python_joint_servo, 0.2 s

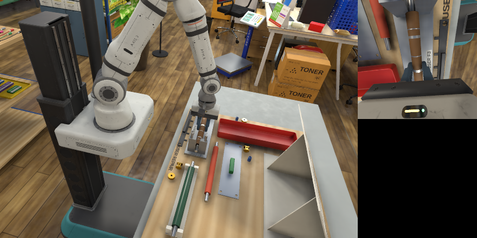R joints -18 24 135 0 21 -71, 409 112 51, 1 0 -100, -100 2 -1, 24. Torso joints 484. Base. Camera 439 -695 733, -13 77 -63, 97 23 7
arm.servo_j([-0.309, 0.415, 2.356, 0.002, 0.364, -1.244])
arm.gripper.move(0.024)
torso.move(0.484)
base.move(0.000, 0.000, 0.000)

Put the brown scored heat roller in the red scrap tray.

arm.servo_j([-0.309, 0.399, 2.356, 0.002, 0.380, -1.244])
arm.gripper.move(0.001)
